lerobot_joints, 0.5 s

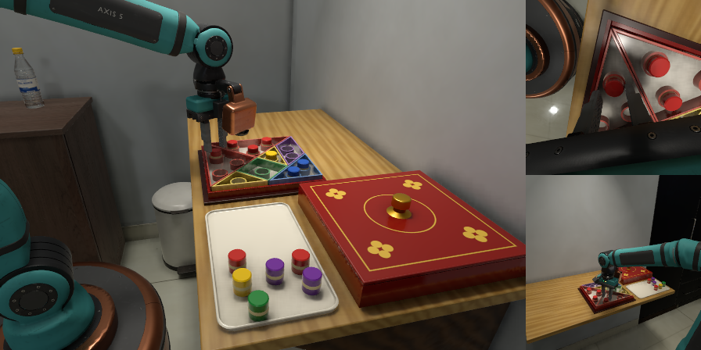R joints -24 -14 124 0 70 77, 456 177 59, 0 0 -100, 80 60 0, 33. Camera 499 -579 366, 8 88 -46, 100 -10 0
{"j1.pos": -24.0, "j2.pos": -13.9, "j3.pos": 123.9, "j4.pos": 0.1, "j5.pos": 70.1, "j6.pos": 77.2, "grip.pos": 30}

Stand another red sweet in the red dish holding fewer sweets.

{"j1.pos": -9.2, "j2.pos": -16.3, "j3.pos": 124.0, "j4.pos": 0.1, "j5.pos": 72.5, "j6.pos": 62.4, "grip.pos": 30}
